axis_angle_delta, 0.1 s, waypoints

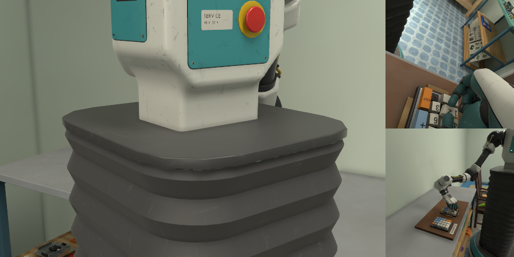R 442 -278 59, 1 0 -100, -9 100 0, 4, tips 17 32 107, 18 59 108, 6 43 72, -10 40 64, -22 40 58. Base. Camera -595 426 485, 78 -58 -22, -60 -80 -1

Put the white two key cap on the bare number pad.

position: 0.5 1.0 -0.4; rotation: 0.01 0.05 1.00 14.3; gripper: 0.3; thumb: 0.0 0.0 -0.1; index: 0.0 -0.1 -0.1; middle: 0.0 0.0 0.0; ring: 0.1 0.0 0.1; little: 0.0 0.0 0.0
base: 0.0 0.0 0.0
